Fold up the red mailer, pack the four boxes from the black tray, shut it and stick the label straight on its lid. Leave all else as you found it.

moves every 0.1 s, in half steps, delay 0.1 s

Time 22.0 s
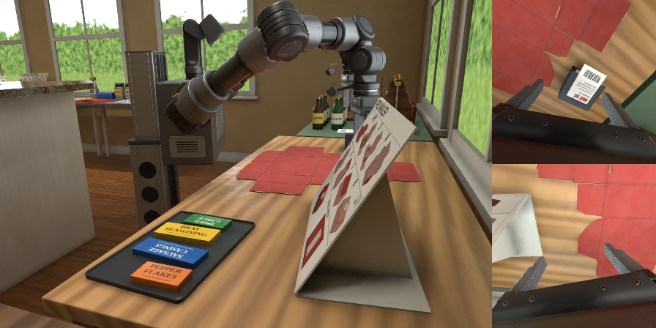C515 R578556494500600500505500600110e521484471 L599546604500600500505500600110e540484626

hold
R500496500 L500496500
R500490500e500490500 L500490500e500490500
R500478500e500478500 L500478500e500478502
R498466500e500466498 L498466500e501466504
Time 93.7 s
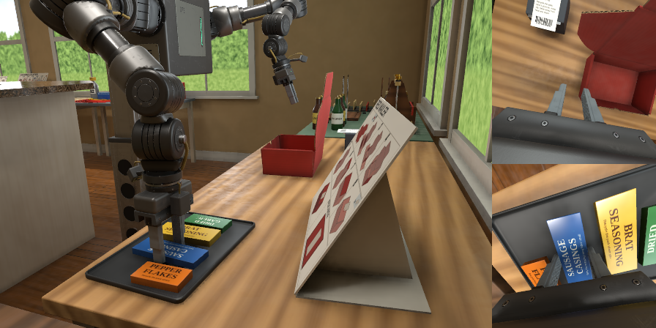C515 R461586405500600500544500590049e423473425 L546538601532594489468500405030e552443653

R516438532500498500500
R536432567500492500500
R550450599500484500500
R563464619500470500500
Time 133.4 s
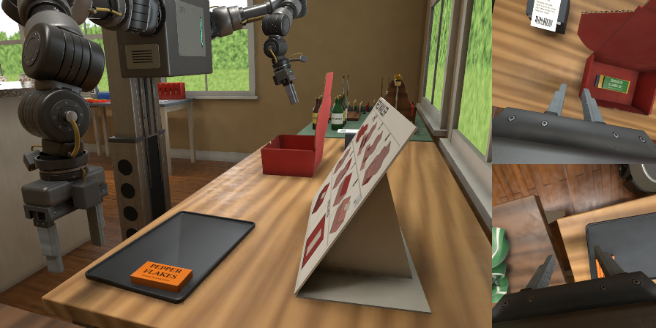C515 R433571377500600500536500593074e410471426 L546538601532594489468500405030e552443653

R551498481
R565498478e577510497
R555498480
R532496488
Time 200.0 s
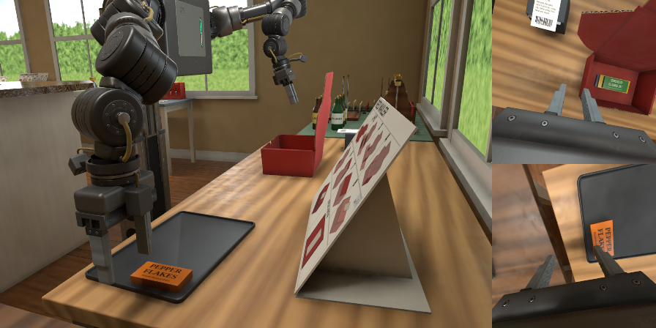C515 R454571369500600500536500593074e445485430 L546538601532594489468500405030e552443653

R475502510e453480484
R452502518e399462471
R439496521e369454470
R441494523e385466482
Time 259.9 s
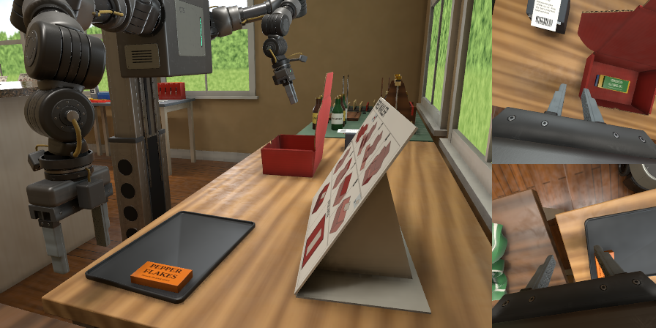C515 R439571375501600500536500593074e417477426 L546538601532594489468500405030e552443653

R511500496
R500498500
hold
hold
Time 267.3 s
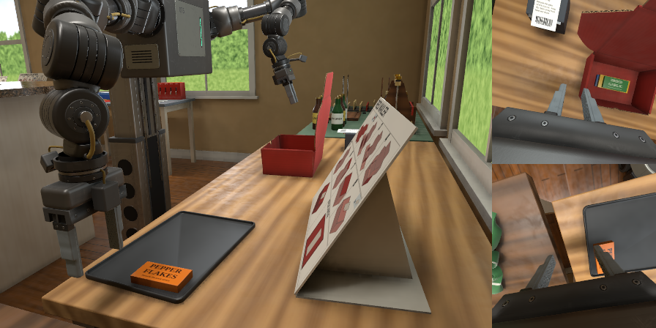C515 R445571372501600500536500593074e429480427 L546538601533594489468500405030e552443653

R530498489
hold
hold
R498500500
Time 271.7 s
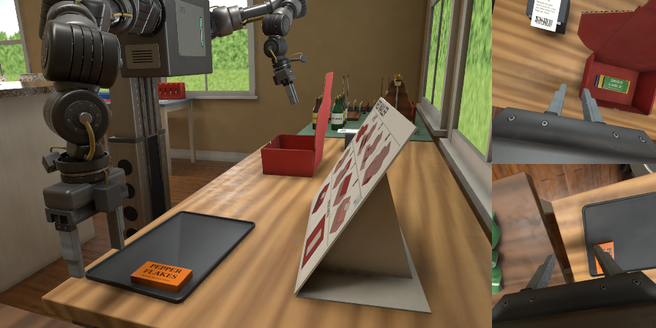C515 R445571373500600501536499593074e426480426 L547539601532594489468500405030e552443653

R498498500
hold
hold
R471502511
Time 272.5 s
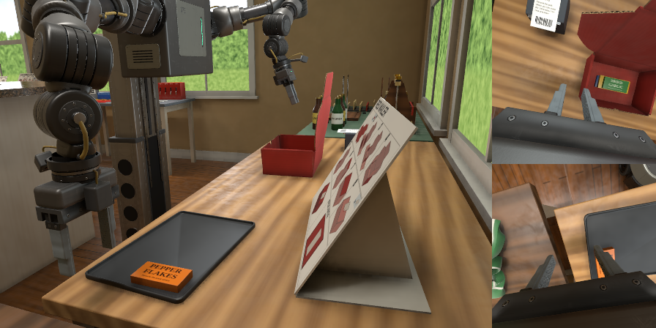C515 R434571376500600500536500593074e409474426 L546538601532594489468500405030e552443653

R487500506
hold
hold
hold
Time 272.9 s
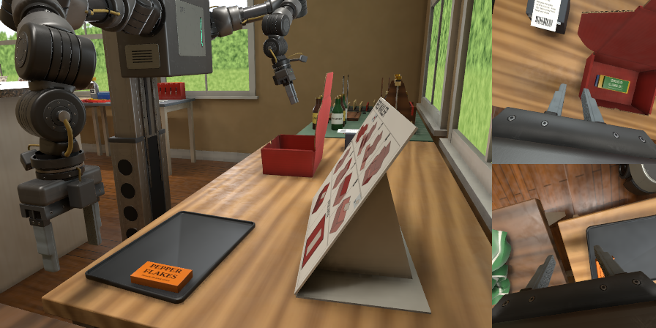C515 R432571377500600500536500593074e407473426 L547539601532594489468500405030e552443653

R525498492
R552498483500498500500
R565500478
R555500480
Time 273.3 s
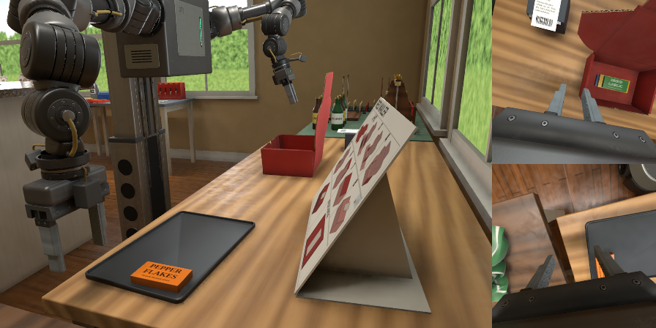C515 R437571375500600500535500594074e416477426 L546538601533594489468500405030e552443653

R533500490
hold
hold
hold
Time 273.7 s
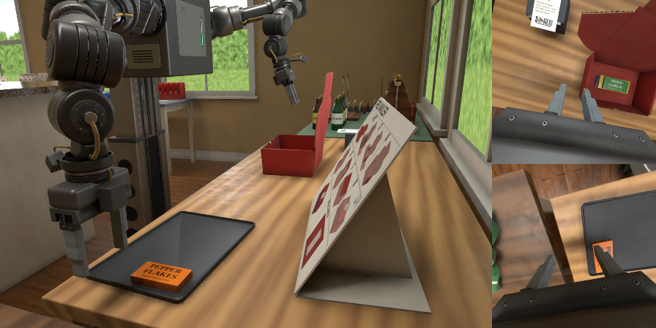C515 R443571373500600500535500594074e423479426 L546538601532594489468500405030e552443653

hold
hold
hold
R502498500
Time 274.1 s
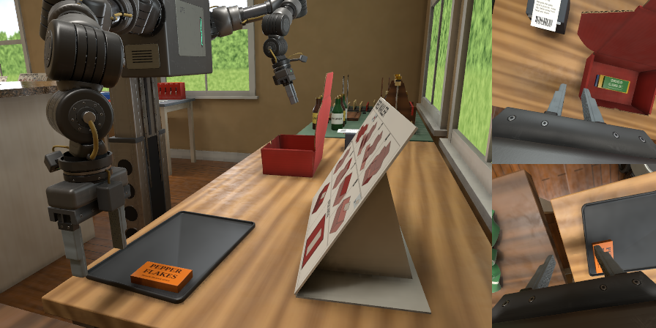C515 R443571373500600500535500594074e423479426 L546539601532594489468500405030e552443653

hold
R502500500
hold
hold
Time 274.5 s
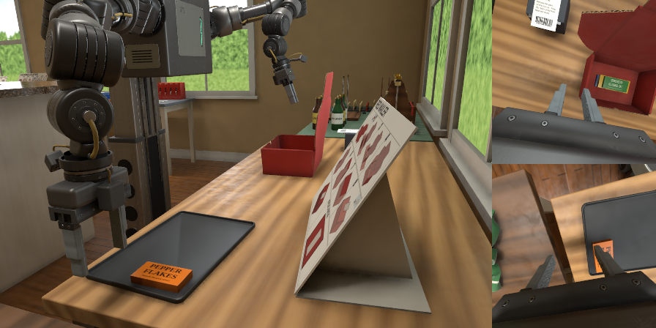C515 R443571373500600500535500594074e423479426 L546538601532594489468500405030e552443653

hold
R468500512
R439500521
R425498525
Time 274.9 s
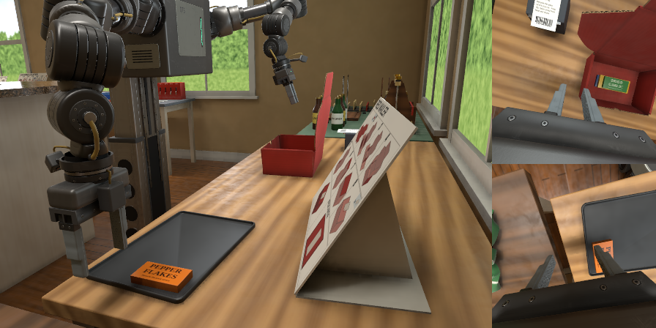C515 R440571375500600500535500594074e415477426 L547539601532594489468500405030e552443653

R439496523
R462498515
hold
hold
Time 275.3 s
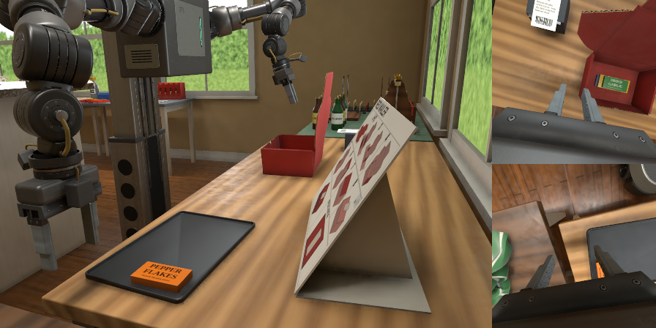C515 R430571378500600500535500594074e405472427 L546538601533594489468500405030e552443653

hold
hold
R498498502
R504498501
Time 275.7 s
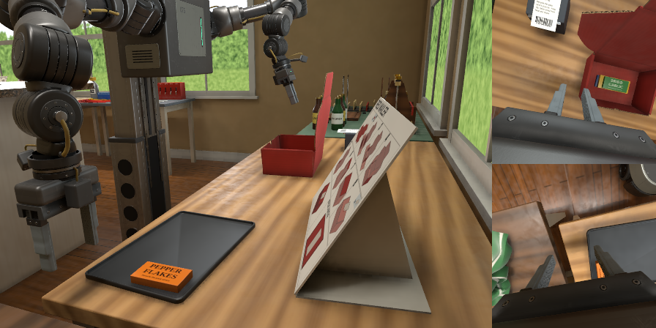C515 R430571378500600500535500594074e405472427 L546538601532594489468500405030e552443653

R527498491
R551500481500502500500
R563500477
R555500480
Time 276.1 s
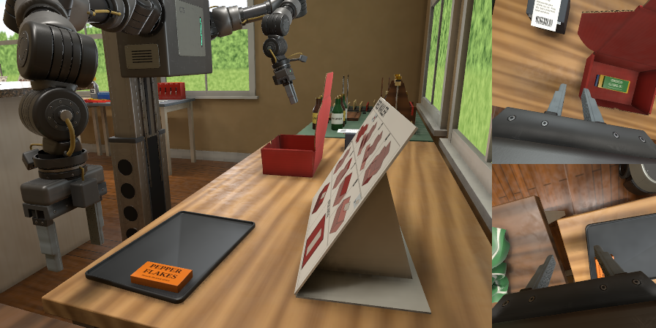C515 R436571376500600500536500593074e414477426 L546538601533594489468500405030e552443653

R534498488
hold
hold
hold
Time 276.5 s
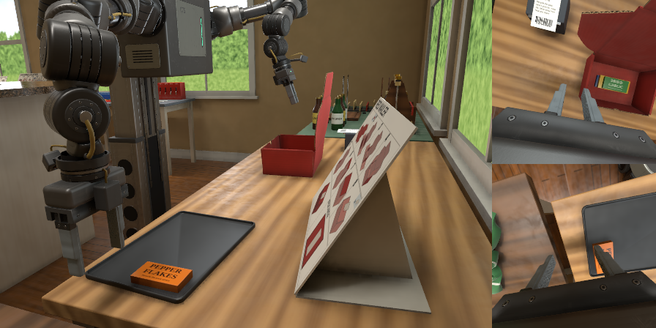C515 R442571374500600500536500593074e421479426 L546538601532594489468500405030e552443653

hold
hold
R521502492
R540506487502502500500e595520510
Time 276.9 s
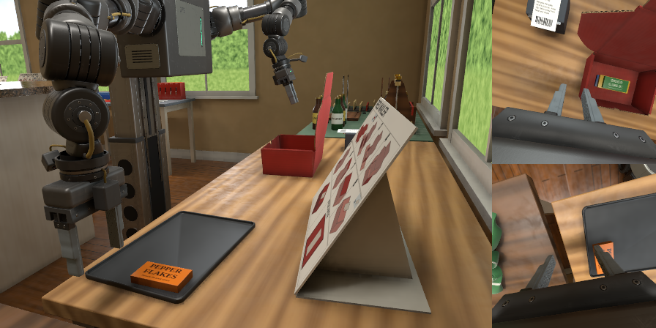C515 R442571374500600500536500593074e423480426 L546538601532594489468500405030e552443653

R554506482
R551498477498502500500e616528524
R546492476
R530496485
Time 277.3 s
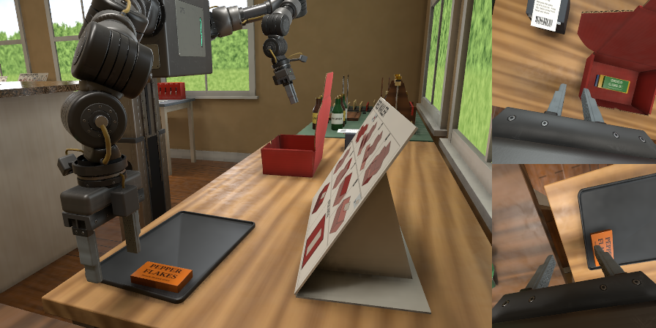C515 R452571370501600501537499593074e444485430 L547539601532594489468500405030e552443653

R513500496
hold
hold
hold
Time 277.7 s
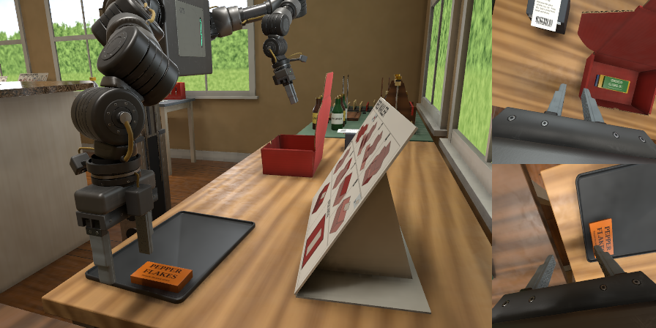C515 R455571369500600500537500593074e446485431 L546538601533594489468500405030e552443653

R471502511e442472482
R443500522500498500500e387454467
R429494523e363450471
R437494521500496500500
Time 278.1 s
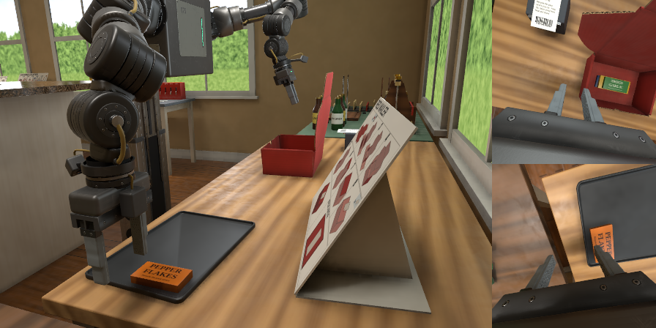C515 R450572371500600500537500593074e435481428 L547539601532594489468500405030e552443653

R460496515
hold
hold
R502500502500500500500
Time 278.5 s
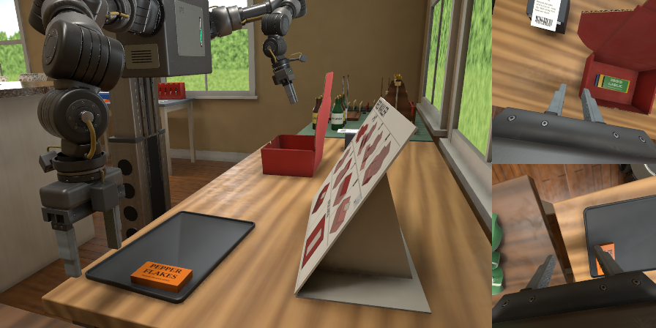C515 R441571374500600500536500593074e421476426 L546538601532594489468500405030e552443653

hold
hold
hold
hold
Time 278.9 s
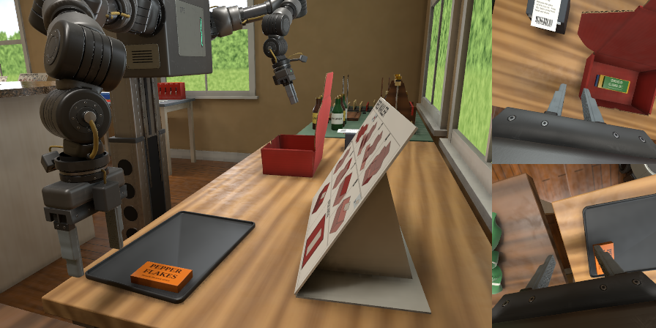C515 R441571374500600500536500593074e420476426 L546538601533594489468500405030e552443653

R470500511
R441500523
R426498527
R437496525
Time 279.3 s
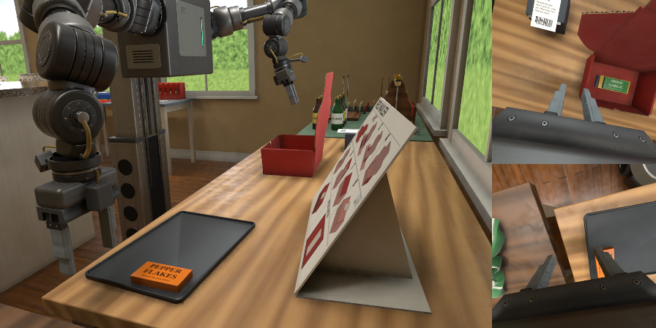C515 R435571376500600500536500593074e409472426 L547539601532594489468500405030e552443653

R462498517
hold
hold
hold
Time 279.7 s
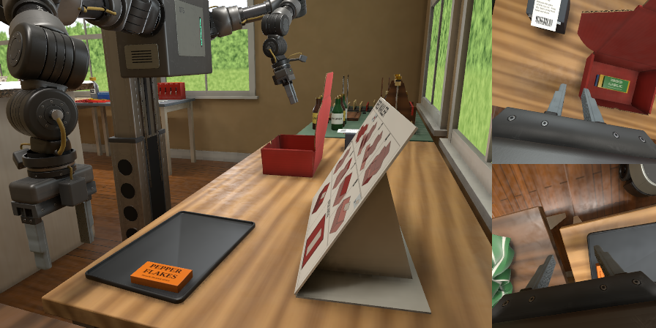C515 R428571379500600500536500593074e404470427 L546538601532594489468500405030e552443653

hold
hold
R498498500
R496498501
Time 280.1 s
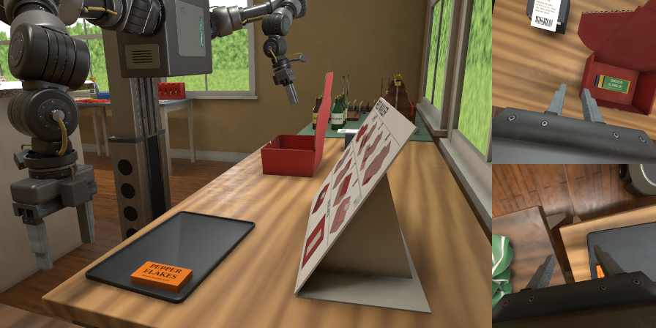C515 R428571379500600500536500593074e404470427 L546538601533594489468500405030e552443653

hold
R498500500
hold
hold
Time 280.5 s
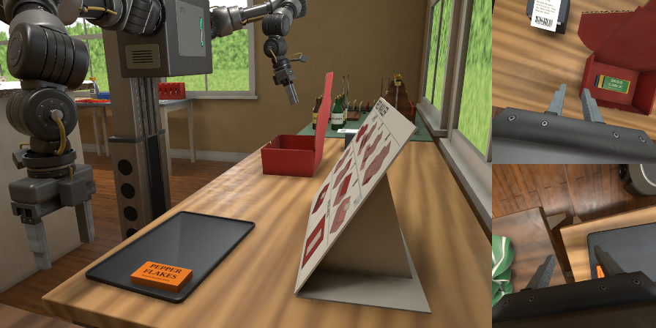C515 R427571379500600500536500593074e403470427 L546538601532594489468500405030e552443653

hold
R527500491
R551500481
R567500476
